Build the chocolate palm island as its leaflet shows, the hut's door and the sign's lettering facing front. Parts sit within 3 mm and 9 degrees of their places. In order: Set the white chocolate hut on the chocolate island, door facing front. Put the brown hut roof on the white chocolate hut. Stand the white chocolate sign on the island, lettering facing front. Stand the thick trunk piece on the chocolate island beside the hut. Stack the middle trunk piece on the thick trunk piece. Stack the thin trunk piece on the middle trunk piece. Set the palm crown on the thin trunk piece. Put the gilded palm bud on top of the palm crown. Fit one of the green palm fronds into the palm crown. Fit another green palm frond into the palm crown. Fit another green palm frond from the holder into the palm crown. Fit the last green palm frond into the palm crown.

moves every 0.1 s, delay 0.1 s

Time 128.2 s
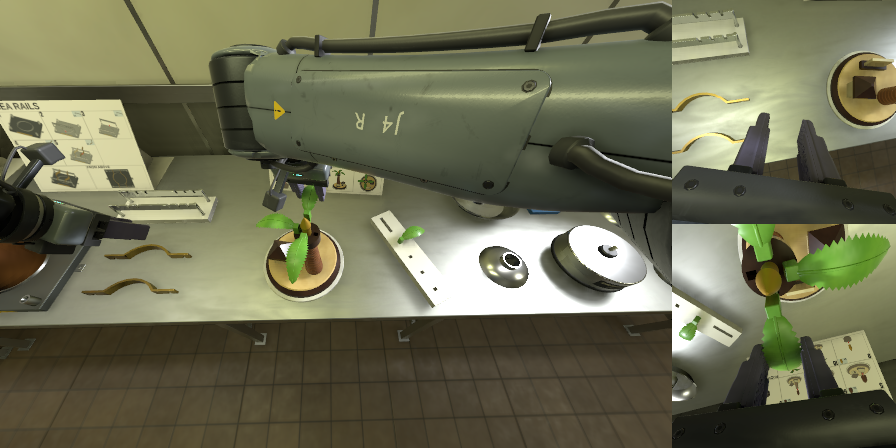C556 R489594330505596526401501517037e541513259 L407593306514589543595500470032e362548215

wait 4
R500501500
R499504500
R499505500499500501500
R500506500
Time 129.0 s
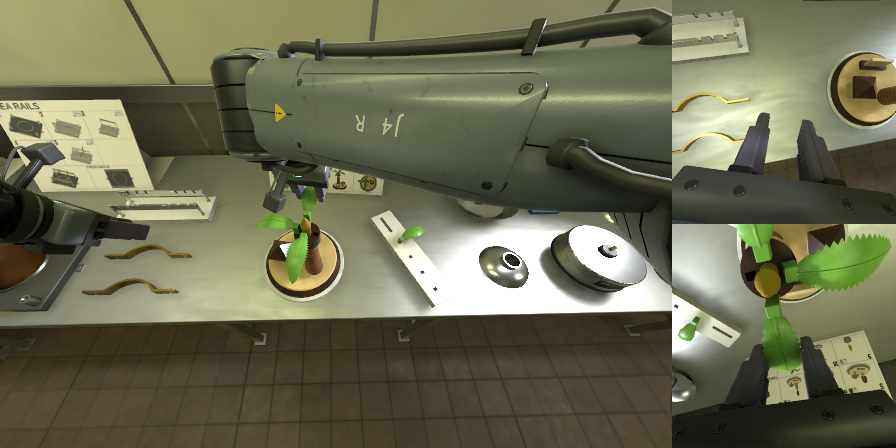C556 R489595330505597526402501517037e542514259 L407593306514589543595500470032e362548215

R500506500
R500505500
R500505500
R500505500
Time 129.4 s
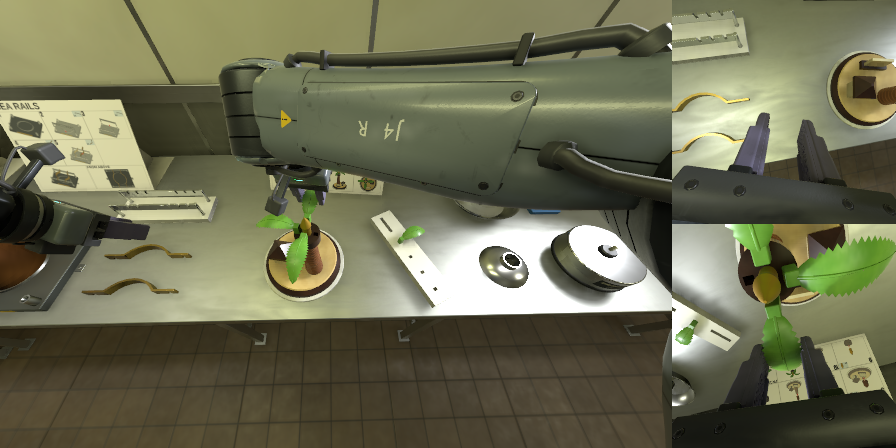C556 R489597330504597525401500517037e542515260 L407593306514589543595500470032e362548215

R500505500
R500506500
R501506500
hold
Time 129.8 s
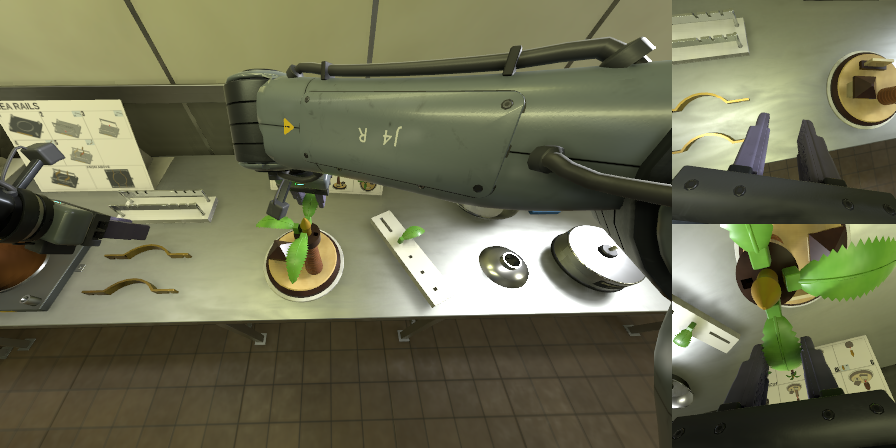C556 R489600330504597525402500517037e542515261 L407593306514589543595500470032e362548215

R500501500
hold
hold
hold
R500500500500500500512
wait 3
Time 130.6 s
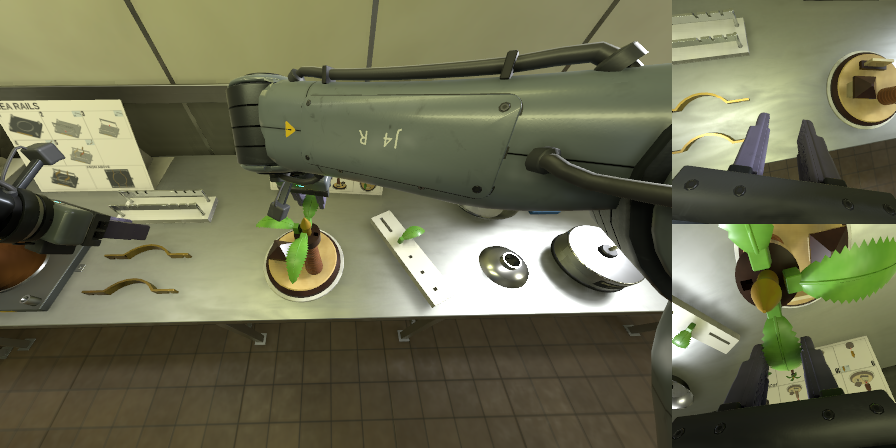C556 R489600330504597525402500517037e543516261 L407593306514589543595500470032e362548215

hold
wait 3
R500491499
R500482497500500500497
R500476496499502500500
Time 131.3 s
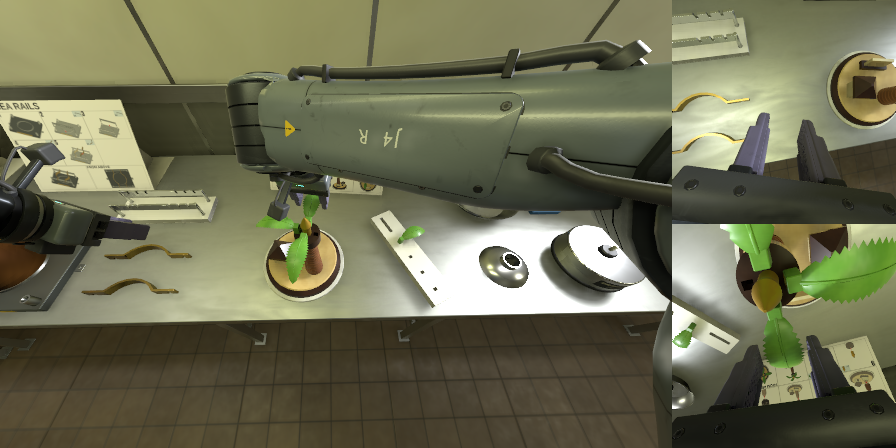C556 R489599329504597525402500517049e543515261 L407593306514589543595500470032e362548215

R503474496496505500500
R512480498492509502500
R523490500490512503500
R534504503489513503500
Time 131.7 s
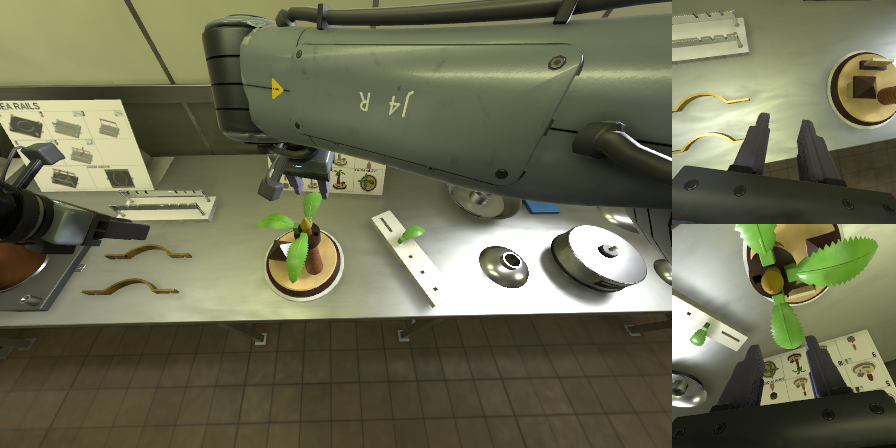C556 R491589328505598519403500525046e542512258 L407593306514589543595500470032e362548215

R540516505489513504500
R543525507489513504500
R543529508490513504500
R543530508491513505500
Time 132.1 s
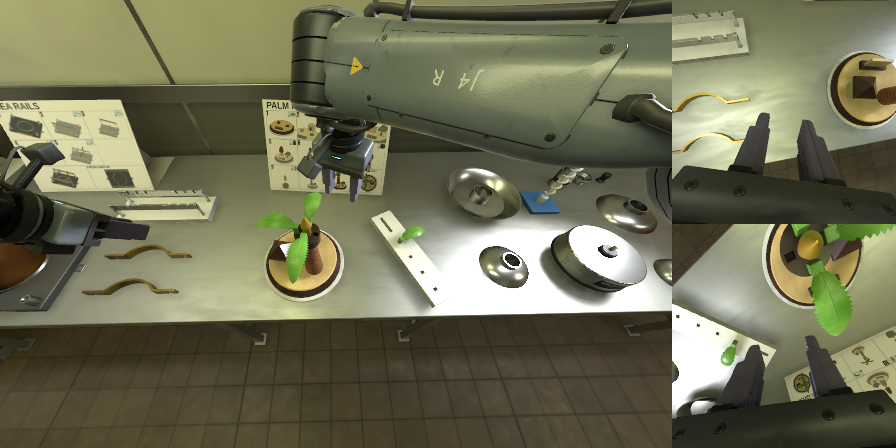C556 R508594330501600502410500543046e553516264 L407593306514589543595500470032e362549215

R543530508492512506500
R543529508492512506500
R542529508492512506500
R541529509492512506500
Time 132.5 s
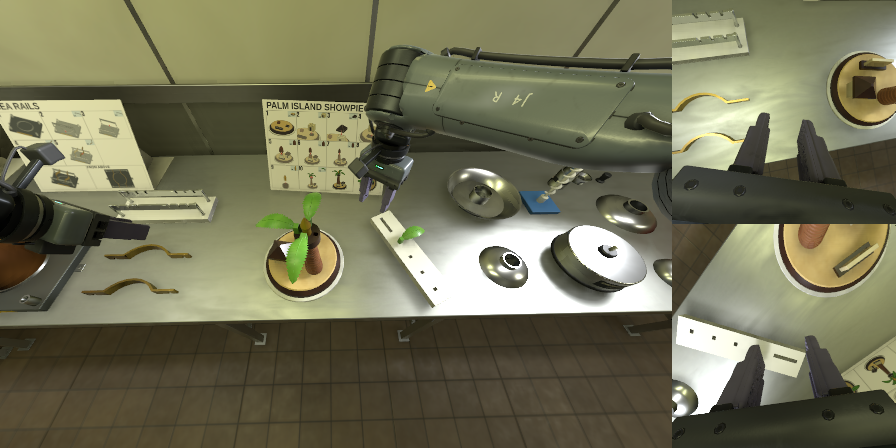C556 R527608334492599489420500560046e568523271 L407593306514589543595500470032e361549215

R542530509492512507500
R542529509493512507500
R542529509494512507500
R540529509494512508500
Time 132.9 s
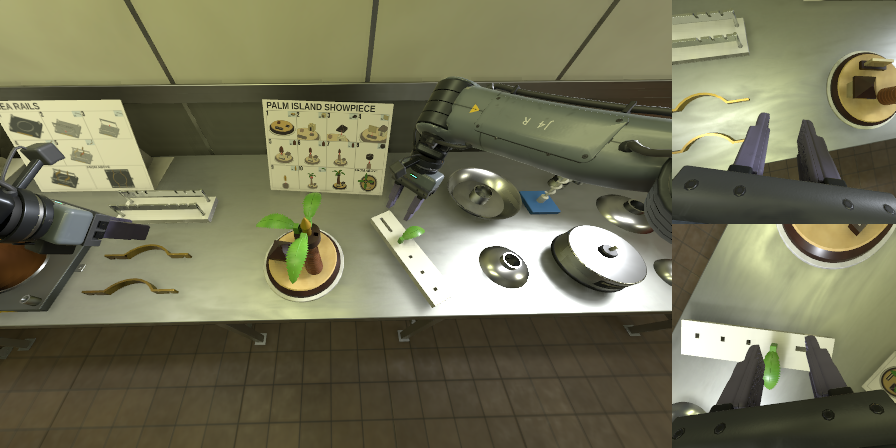C556 R545620338479596480432500574046e581534276 L407593306514589543595500470032e362549215

R539530509494512509500
R534530508495511508500
R527528506495511507500
R514522503497508506500
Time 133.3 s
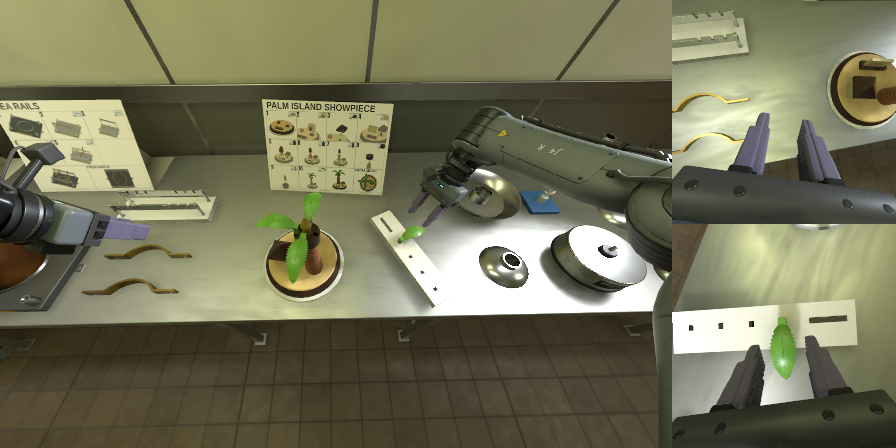C556 R562634341463590477446500584046e591547279 L407593306514589543595500470032e362548215

R505516500498505504500
R501508500499503502500
hold
hold
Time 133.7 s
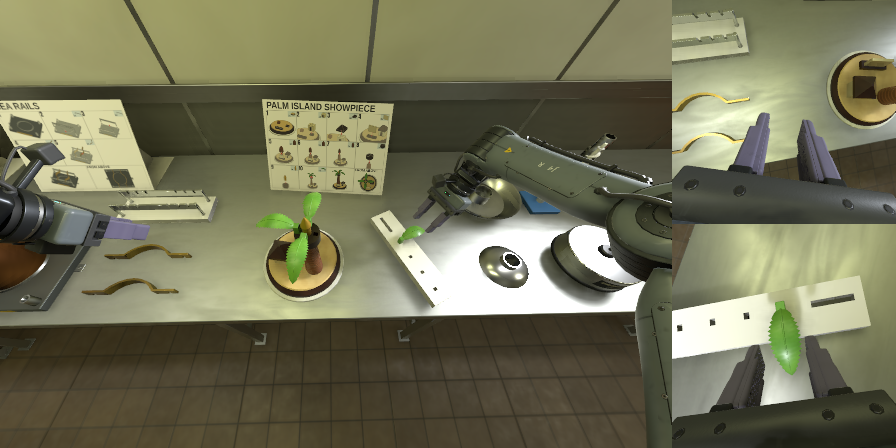C556 R566641342455586477454500589046e595554279 L407593306514589543595500470032e362548215

hold
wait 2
R496506498
R493512496
R492515496500501500500
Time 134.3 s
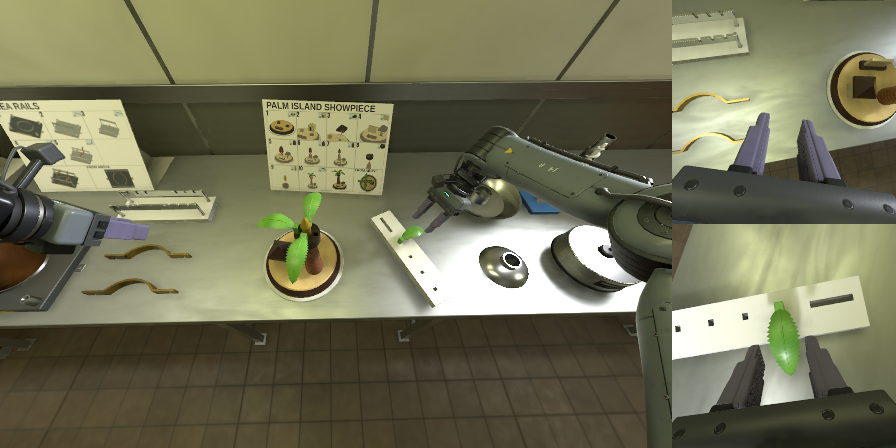C556 R565642342455586477454500589046e595555279 L407593306514589543595500470032e362548215

R492515497e503511501
R493514496e502511501
R495510497
R497505499
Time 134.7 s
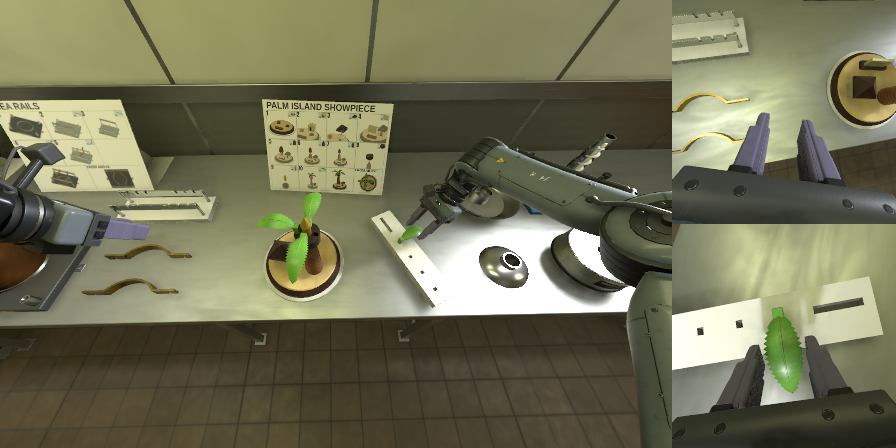C556 R560646345455586477455500589046e595556285 L405591311514589543595500470032e360546220

hold
hold
R500500500500500500485
hold
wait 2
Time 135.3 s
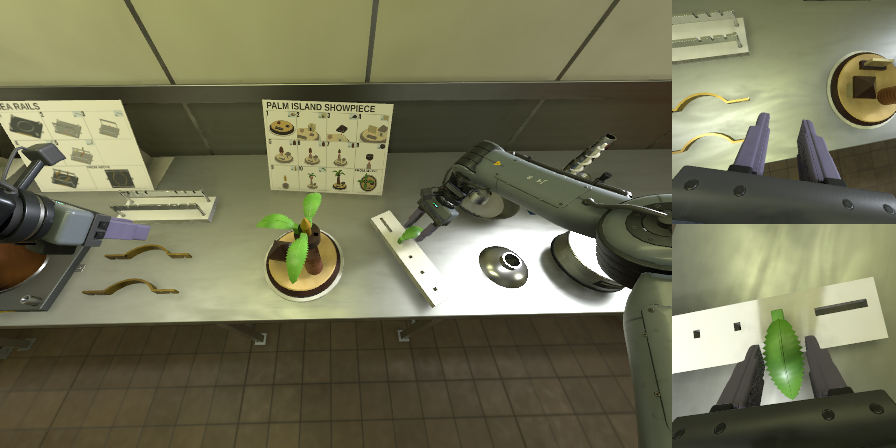C556 R561650340455586477455500589046e597560280 L407593306514589543595500470032e362549215

hold
hold
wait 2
R500494500
R500488500
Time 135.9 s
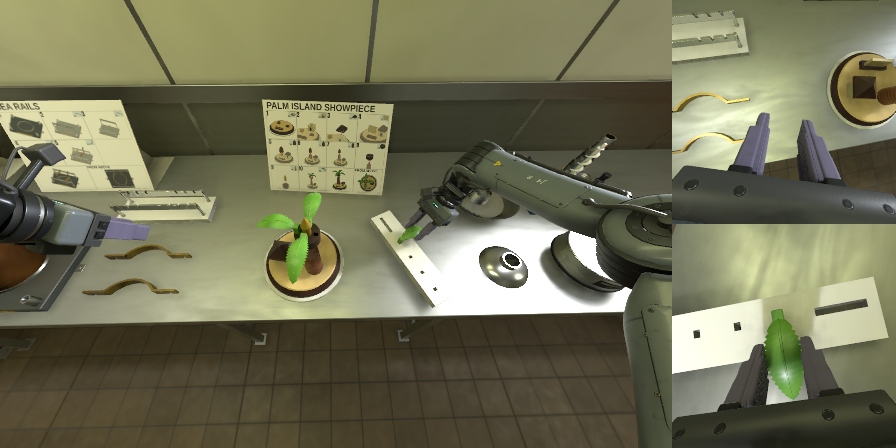C556 R561650340455586477455500589037e597560280 L407593306514589543595500470032e362549215

R500484500
R499483499500501500500
R493478497500504500500
R486473494500506499500
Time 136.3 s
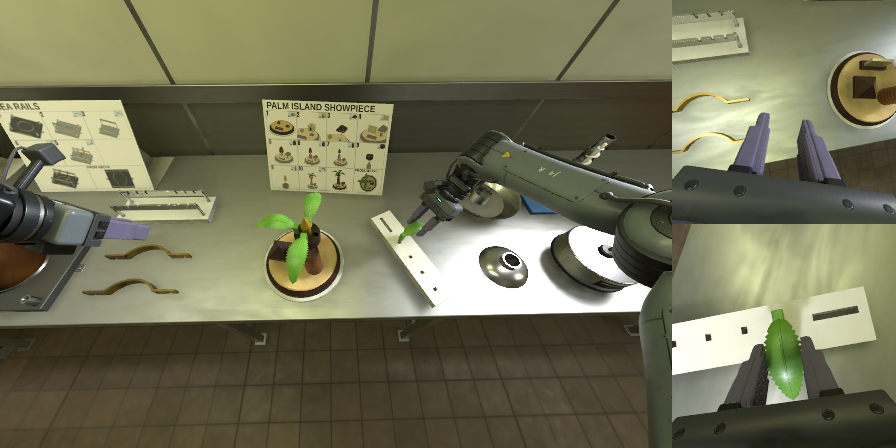C556 R560642339455587478457500590037e598556279 L407593306514589543595500470032e362549215

R477469489500508499500
R469468485500510499500
R465468483500510500500
R464468483500510500500
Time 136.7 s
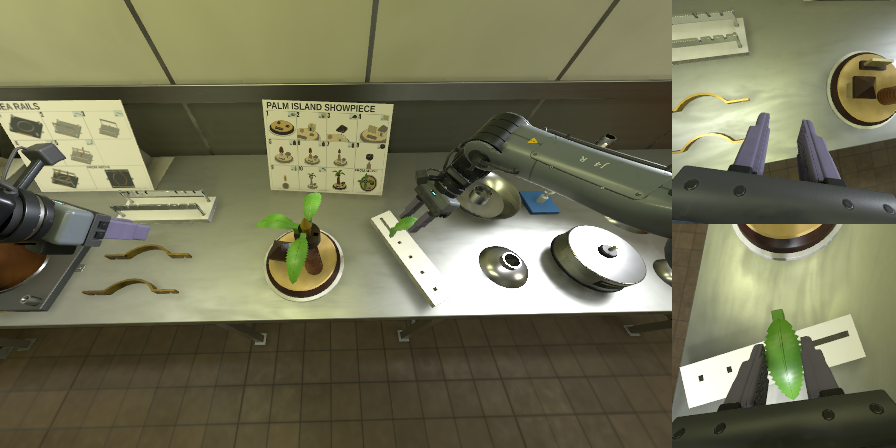C556 R549629334454587485469500595037e605549273 L407593306514589543595500470032e361549215

R464469482500510499500
R463469482500509499500
R462470482500509500500
R463470482500510500500
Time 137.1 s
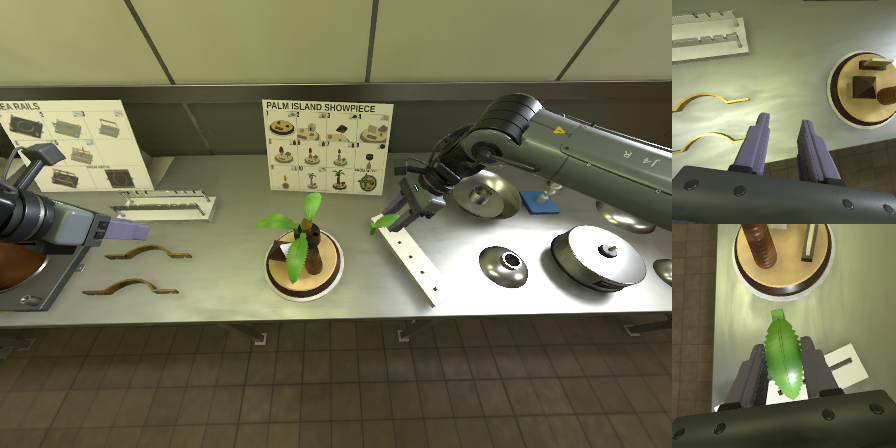C556 R533615326453588492483500599037e609546269 L407593306514589543595500470032e361549215

R463470482500510500500
R463470482500510499500
R463471482500510499500
R463472483500510500500
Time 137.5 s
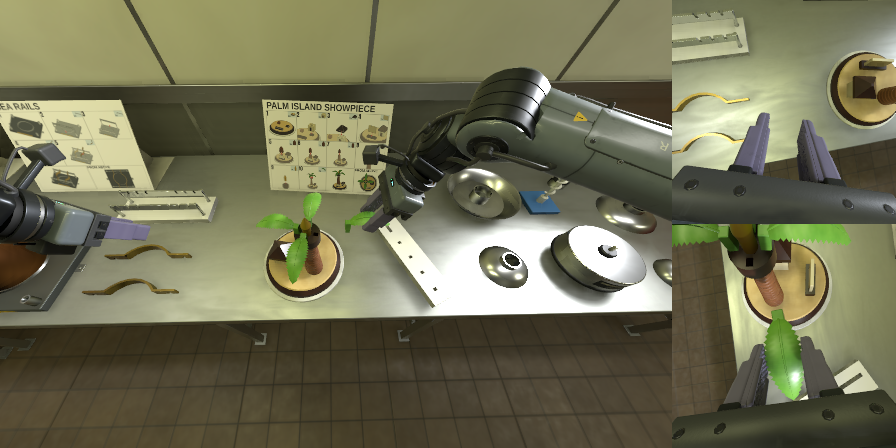C556 R517602318454589500499500600037e607541269 L407593306514589543595500470032e361549215

R466477483499509500500
R471482485499509499500
R479492490500508499500
R488501495500505500500
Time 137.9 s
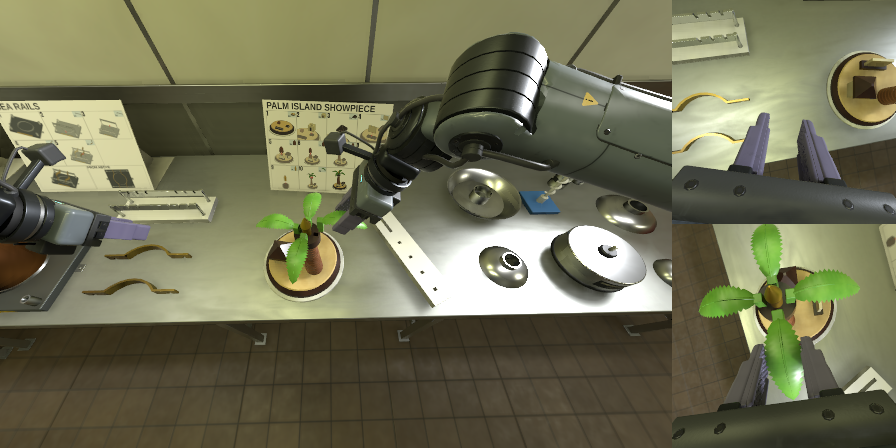C556 R503593312455589506513500599037e600536270 L407593306514589543595500470032e362549215

R495504497
R498502499500501500500
hold
hold
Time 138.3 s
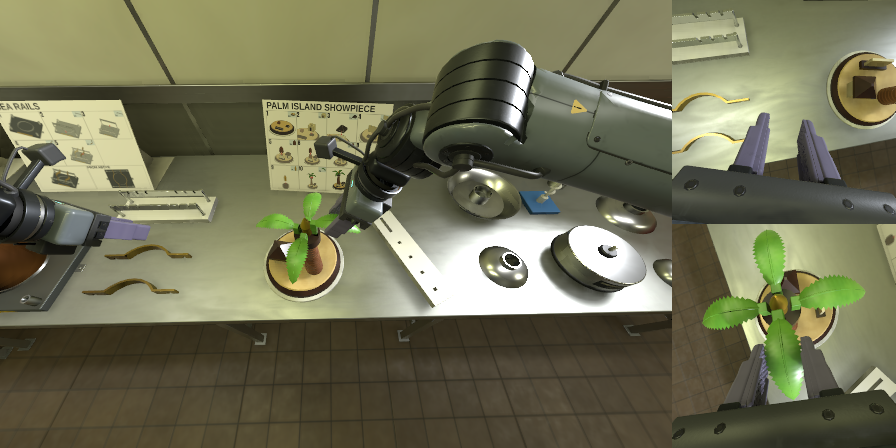C556 R501594310456589507517500599037e599536271 L407593306514589543595500470032e362549215

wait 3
R501501501
R501503501500499501500
R501505501
R501505501
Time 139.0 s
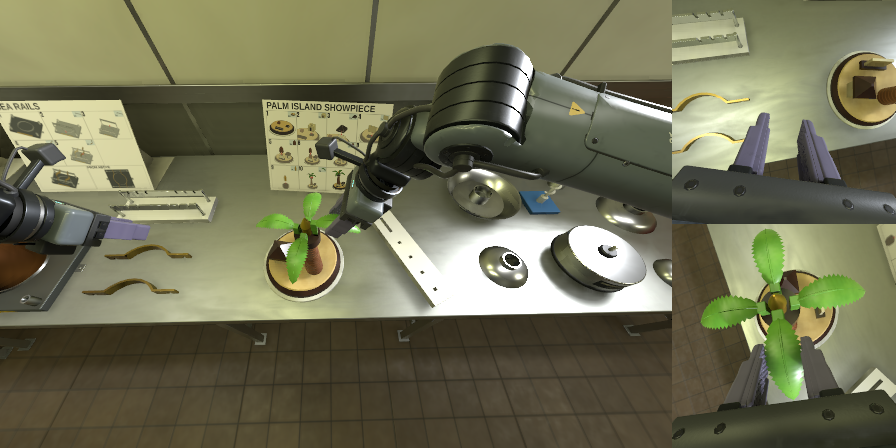C556 R501595311455589507516500599037e599537271 L407593306514589543595500470032e362549215

R500505500
R500506500
R500506500
R500506500
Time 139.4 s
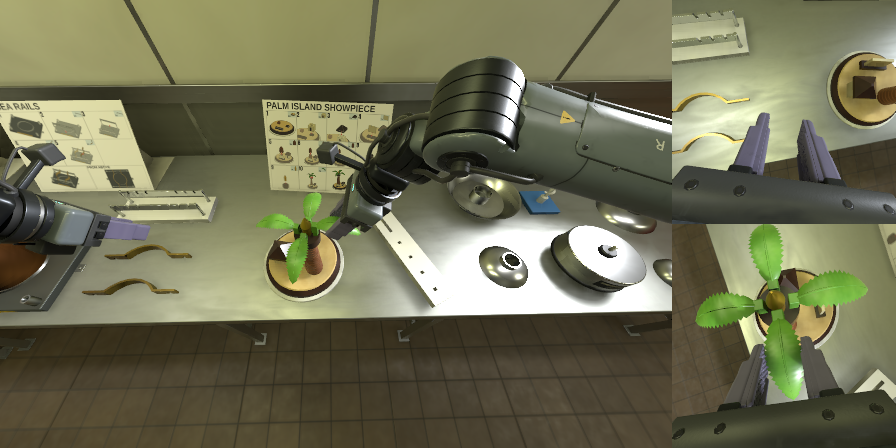C556 R501597311455589507516500599037e600538272 L407593306514589543595500470032e362549215

R500506500
R500505500
R500504500
R500503500
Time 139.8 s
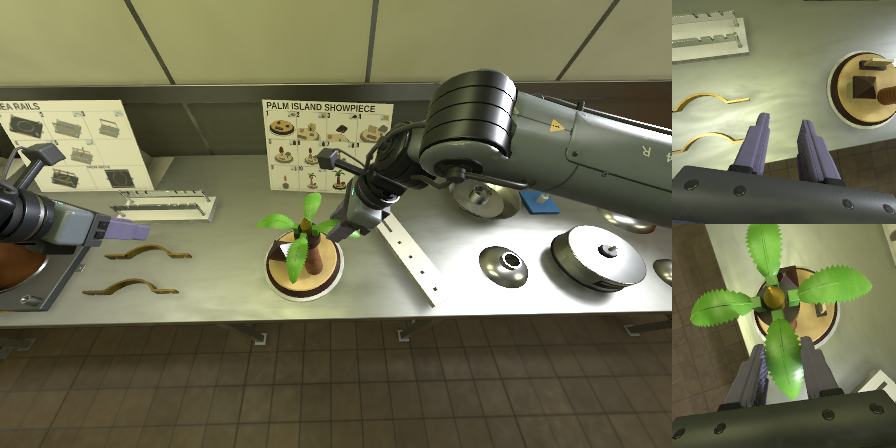C556 R501600311455589507516500599037e600539272 L407593306514589543595500470032e362549215

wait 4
R500500500500500500512
hold
hold
hold
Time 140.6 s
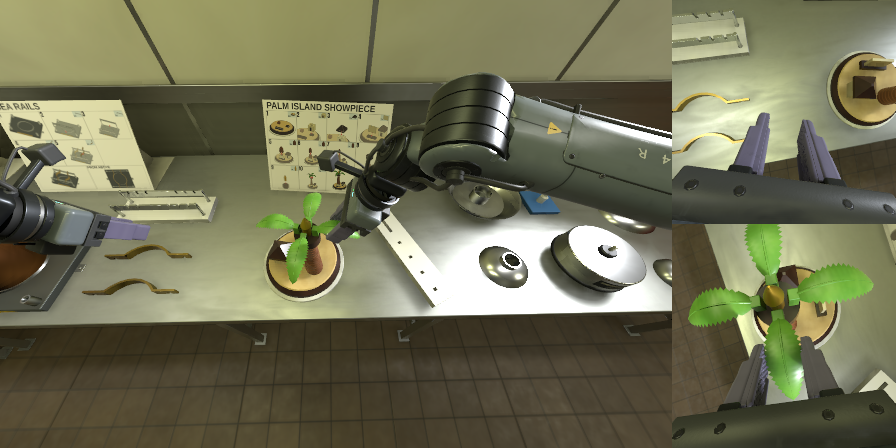C556 R501600311455589507516500599037e600540272 L407593306514589543595500470032e362549215

hold
hold
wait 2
R502492499e502493495
R505485499500500500540
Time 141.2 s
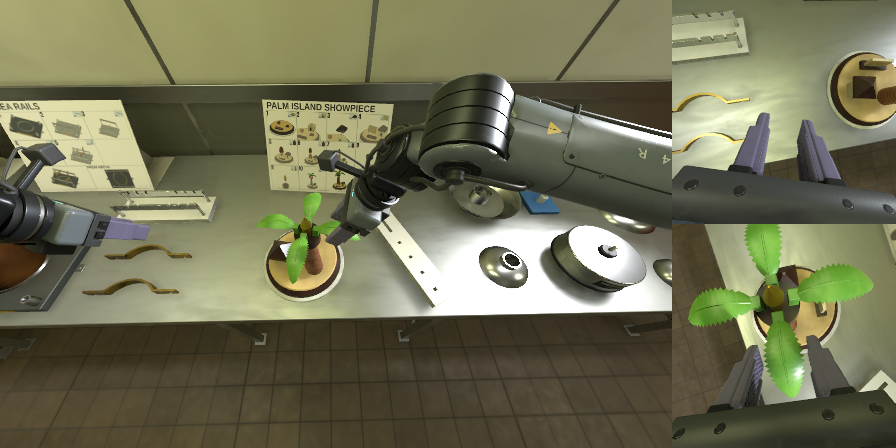C556 R501600311455589507516500599049e600540272 L407593306514589543595500470032e362549215

R508481499500502499540
R510481500500505499540
R515482500499509497540
R521485500499513495540
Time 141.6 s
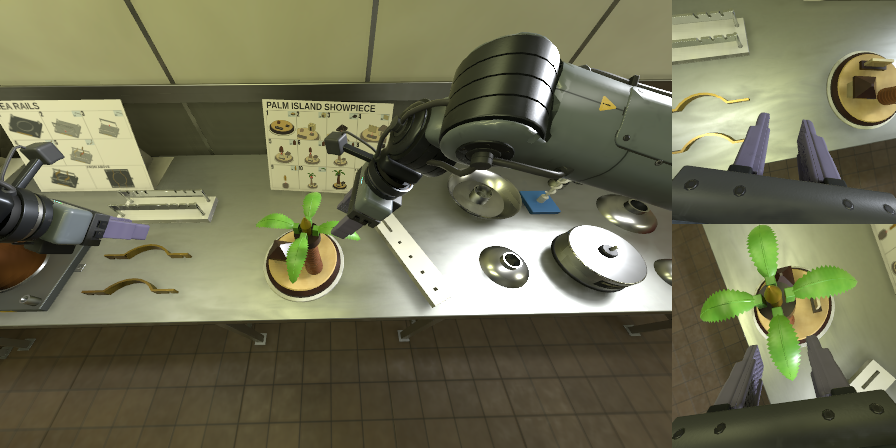C556 R504589316456589509521500598055e600533274 L405591311514589543595500470032e360546220

R527489500499515495532
R531491499498516495500
R533493499497516495500e510484483
R534494500497516495500e508478478
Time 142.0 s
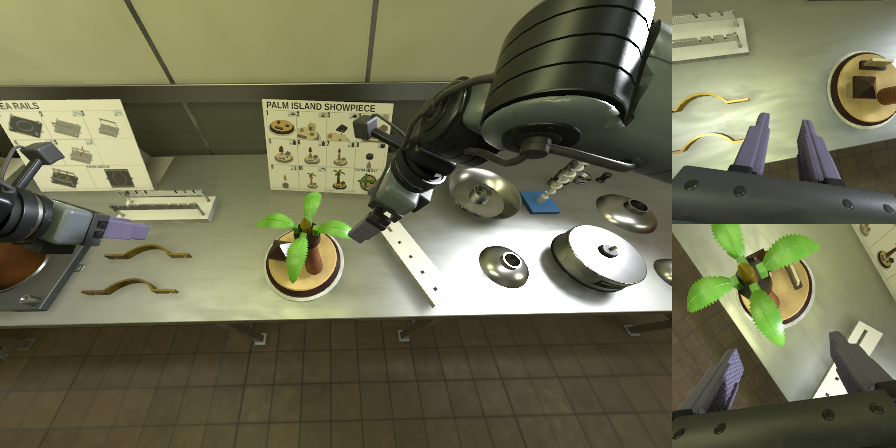C556 R516584315466593516543500590094e604529269 L405591311514589543595500470032e360546220

R535495499497517495500e508480478
R536496498497517495500e507484480
R536496499497516495500e506483480
R535496499496516495500e503483480
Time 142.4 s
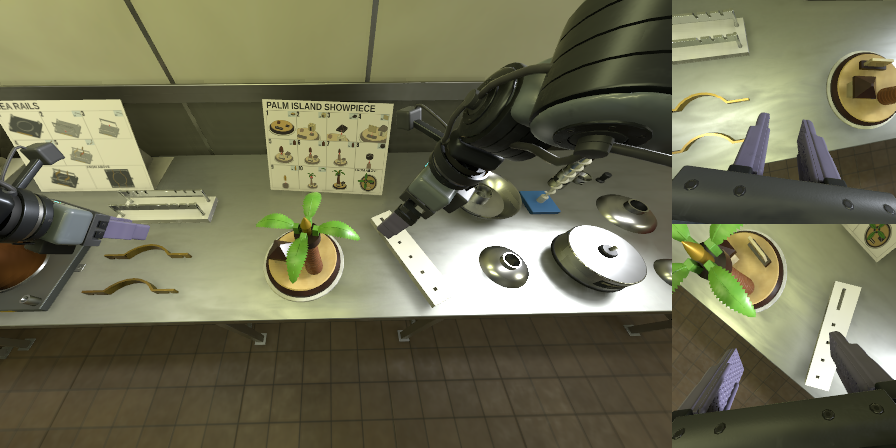C556 R530582315476595519562500578094e608521260 L405591311514589543595500470032e360546220

R531496499496515496500e502488484
R527497498497512497500e502491487
R519498499498509498500e501492490
R512499500498506498500e499493493
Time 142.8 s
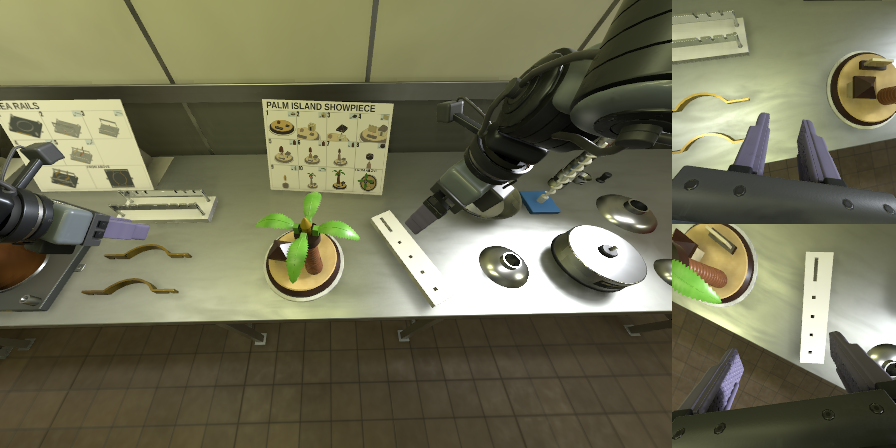C556 R545580314486597518579500562094e610515252 L405590311514589543595500470032e360546220

R506499500
R502499500
hold
hold
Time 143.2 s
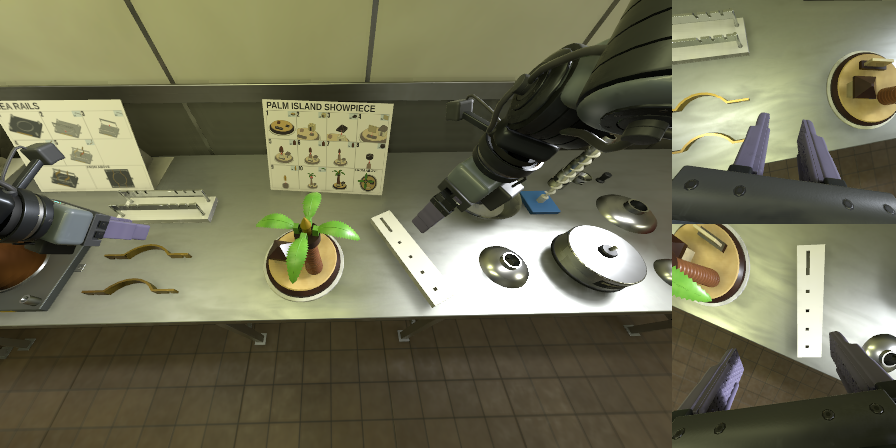C556 R547580314488598517581500559094e610514250 L405591311514589543595500470032e360546220

hold
hold
hold
hold
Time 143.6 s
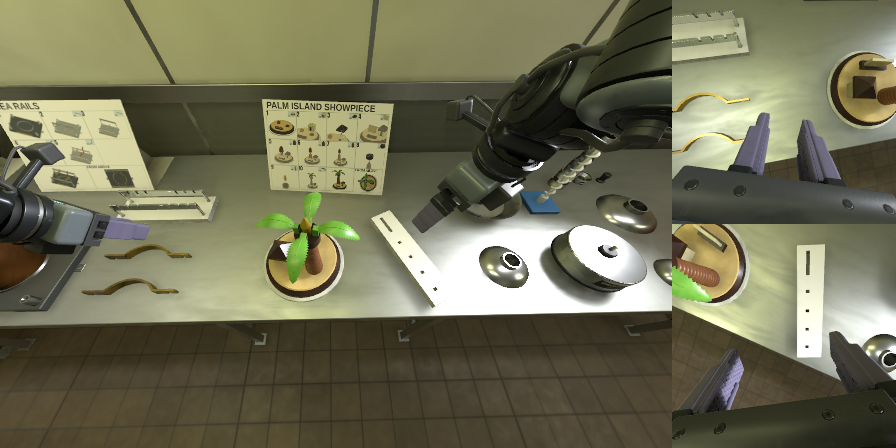C556 R547580314488598517581500559094e609514251 L405591311514589543595500470032e360546220

hold
hold
hold
hold
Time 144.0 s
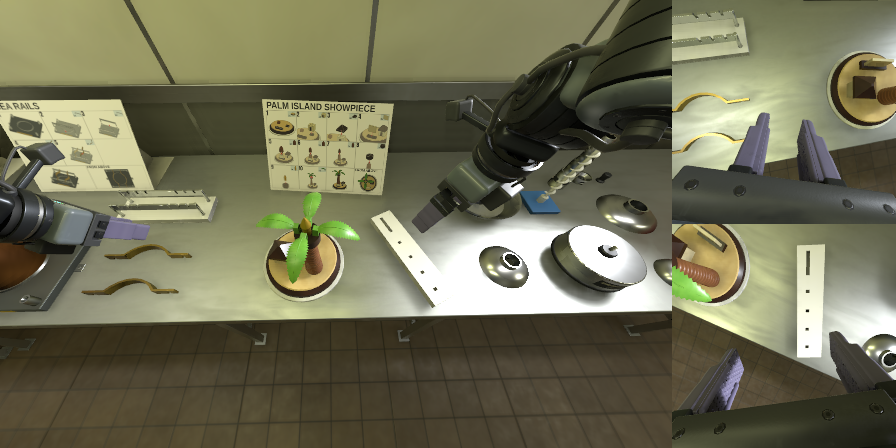C556 R547580314488598517581500559094e609514251 L405591311514589543595500470032e360546220

done
